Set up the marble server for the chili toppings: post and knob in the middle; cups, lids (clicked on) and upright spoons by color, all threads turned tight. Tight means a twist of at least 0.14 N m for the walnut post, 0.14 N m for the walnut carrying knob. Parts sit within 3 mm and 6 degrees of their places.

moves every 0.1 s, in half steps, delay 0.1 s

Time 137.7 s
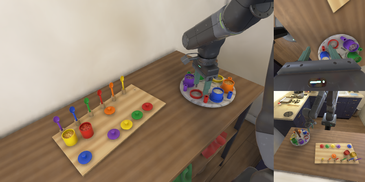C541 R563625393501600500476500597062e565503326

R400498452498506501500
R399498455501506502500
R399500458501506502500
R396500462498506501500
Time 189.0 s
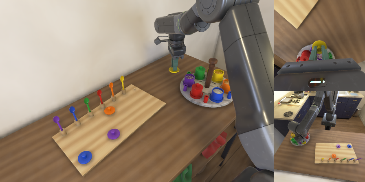C541 R548626439500600500491500600014e554526355

R601498528
R602498522
R603500519
R604498514
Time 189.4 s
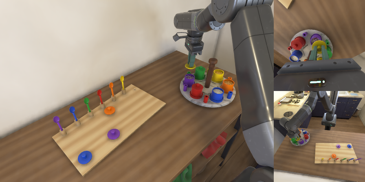C541 R570626445500600500491500600014e564529360

R603500509
R603504502
R601514499
R593524497
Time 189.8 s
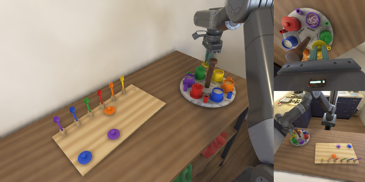C541 R593627447500600500491500600014e575531363

R577532496
R550534495500498500500
R524530496
R508516497
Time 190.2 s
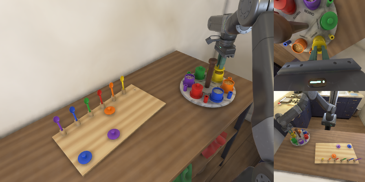C541 R608635447500600500490500600014e584536366

hold
hold
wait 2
R497498495
R495498496
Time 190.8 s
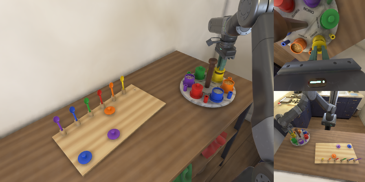C541 R608636447500600500490500600014e585537367

hold
hold
hold
R501504497
R501512497
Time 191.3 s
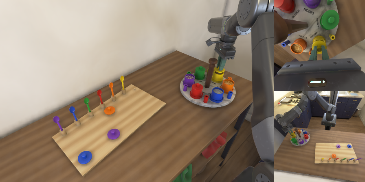C541 R608636446500600500490500600014e584536366

R501512497
R501510497
R499508496
R499510496
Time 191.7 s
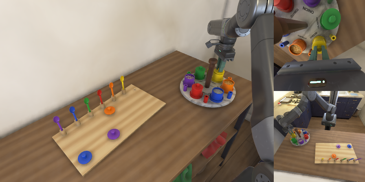C541 R608639446500600500490500600014e585538367

R498512497
R499518498
R498524497
R498530497
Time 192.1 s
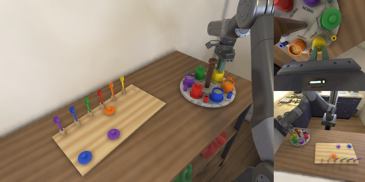C541 R608640446500600500490500600014e585538368

R499530496
hold
hold
R501512497
R501500497500500500513
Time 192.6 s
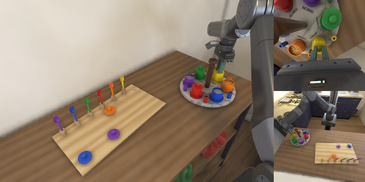C541 R608640446500600500490500600015e585538368

R499498496
hold
R498498497
R498496497
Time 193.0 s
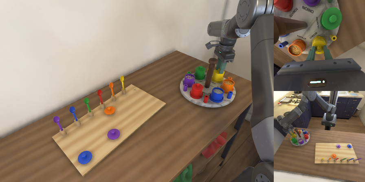C541 R608640446500600500490500600028e585538367

R496482498500502500500
R489466498
R466452499500502500500
R438448499500504500504
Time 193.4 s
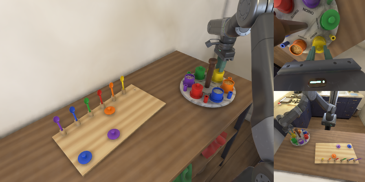C541 R607637446500600500491500600028e584536366

R416454497500506500500
R403464496500506500500
R396472494500506500500
R394478490500506500500
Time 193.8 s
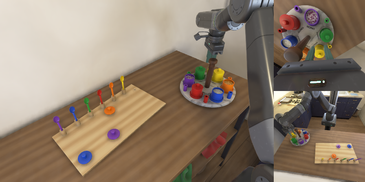C541 R590627446500600500495500600032e575531363

R393484489500506500500
R393488486500506500500
R394494483500506500500
R393496479501506502500
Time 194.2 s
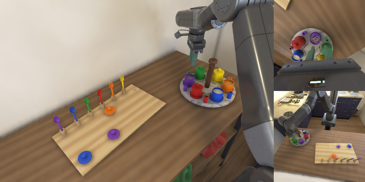C541 R567624445501600500499500600032e564528359

R394498476501506502500
R394498473500506500500
R396498469500506500500
R397498466500506500500
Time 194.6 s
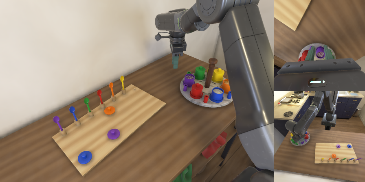C541 R543624440500600500504500600032e553527356

R397498464
R399502462501504502500
R401504459501506502500
R402504456498508501500
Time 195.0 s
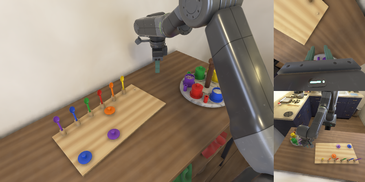C541 R521624433501600500508500600032e542527351

R402506453498506501500
R406510451500506500500
R408512447501506502500
R409516446501506502500
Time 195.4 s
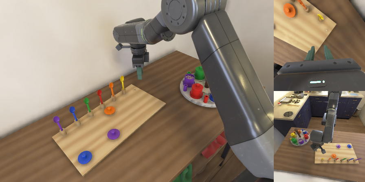C541 R499626423501600500513500599032e532527345

R413520443500506500500
R413524441500506500500
R415528439500506500500
R420534441498506501500
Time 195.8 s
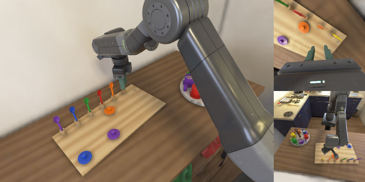C541 R479630411501600500518500598032e522529340

R431544445
R444550454501504502500
R467544469501504502500
R487534485
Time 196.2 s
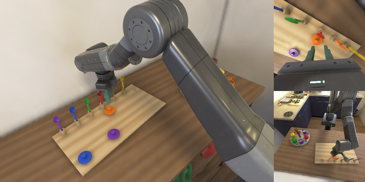C541 R463640399500600500521500598032e512534335

R498518497
hold
hold
hold
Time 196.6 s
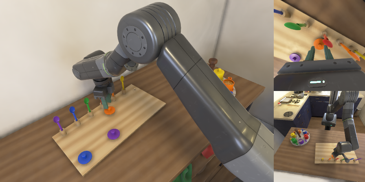C541 R461645397500600500522500597032e510536335

hold
hold
R506498501
hold
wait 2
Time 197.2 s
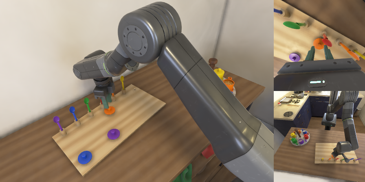C541 R462645397500600500522500598032e510536336

R504516499
R504534499
R503540501
R502532499
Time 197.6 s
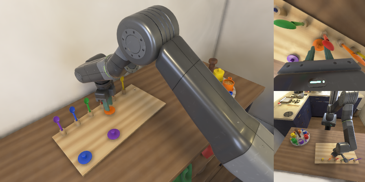C541 R462650398500600500522500598032e509538337

R503518498
hold
hold
R502498499500500500468
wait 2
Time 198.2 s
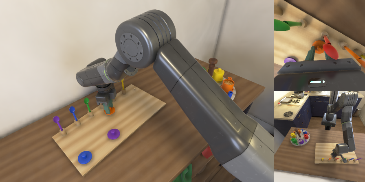C541 R462653397500600500522500598032e508540338

hold
hold
hold
R503496501
R507482500
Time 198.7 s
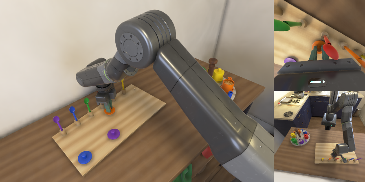C541 R462653397500600500522500598014e508540338

R514464500
R535444498
R559434498
R582434500
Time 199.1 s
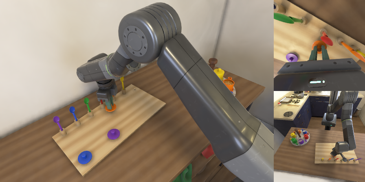C541 R465646397500600500522500597014e512535336

R597444499
R605454501
R609462503
R610468505
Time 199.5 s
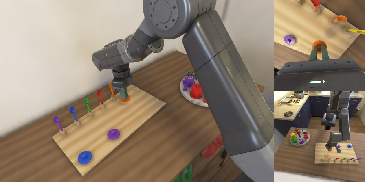C541 R485634398500600500522500598014e525522333

R609474508
R609478508
R611482509
R612486511
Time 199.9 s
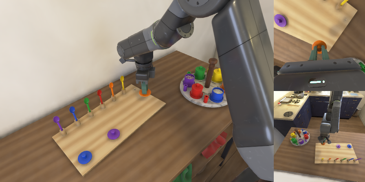C541 R509628399500600500522500598014e539513332

R613490512
R612494515
R611496516
R610496519
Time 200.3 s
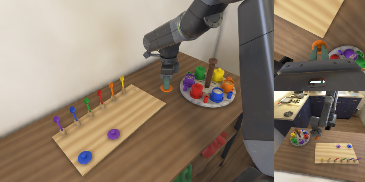C541 R534626402500600500522500598014e551510332

R610498519
R611500521
R610500522
R609498525
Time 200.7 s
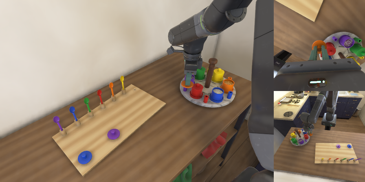C541 R558626407500600500522500598014e561509335

R609498527
R607498529
R607500529
R606504531
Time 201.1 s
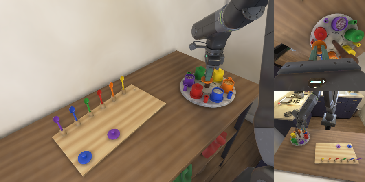C541 R582626413500600500522500598014e572511340

R602510532
R594522530
R581534527
R552538515
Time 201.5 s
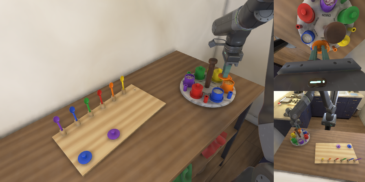C541 R605629421500600500522500598014e582517348

R523532506
R506516501
hold
R501498497
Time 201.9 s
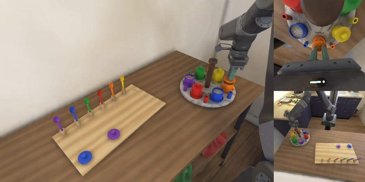C541 R612636423500600500522500598014e586522353

hold
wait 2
R497498495
R495498496
hold
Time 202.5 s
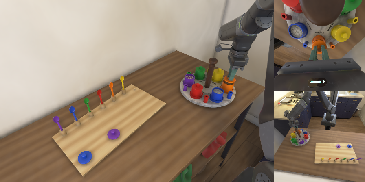C541 R612636423500600500522500597014e586522353

hold
hold
R501504497
R501512497
R501514497
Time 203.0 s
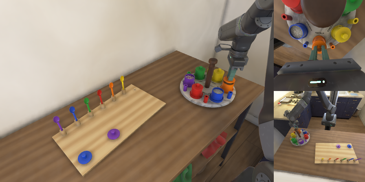C541 R612637423500600500522500598014e586522354

R499510496
R499508496
R501510497
R501512497
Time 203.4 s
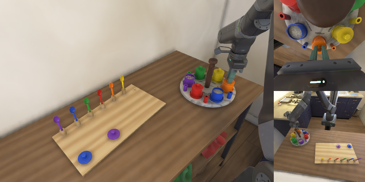C541 R612639423500600500522500598014e586523355

R501516497
R499522498
R499528498
hold
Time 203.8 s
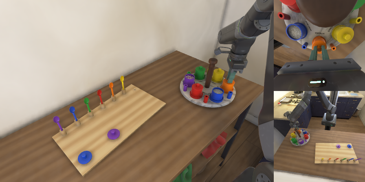C541 R612640423500600500522500598014e587524355

hold
R499510498
R499500498500500500513
R499498498
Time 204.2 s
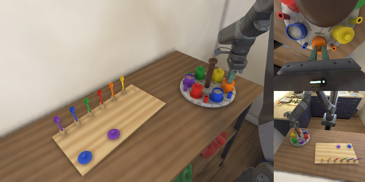C541 R612640423500600500522500598015e587524355

hold
R499498496
hold
hold
